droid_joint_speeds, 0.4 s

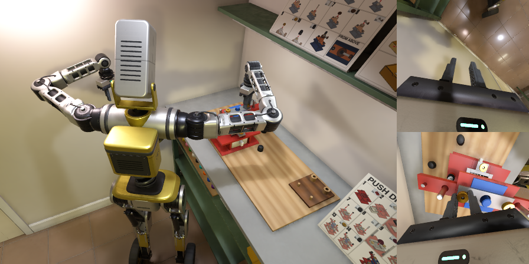R joints 84 79 -66 97 91 -108 140, 391 -446 247, 0 0 -100, -85 53 0, 24. L joints 101 64 -87 113 100 -100 -70, 390 279 244, -1 0 -100, -87 50 1, 32. Torso joints 476. Base. Camera -680 -305 987, 74 8 -66, 11 -99 0

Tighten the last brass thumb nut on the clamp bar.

[0.11, 0.01, -0.14, 0.00, 0.01, 0.03, 0.86, 1.00, -0.04, 0.00, 0.04, 0.00, -0.01, -0.01, 0.00, 0.71, 0.002, 0.000, 0.000, 0.000]
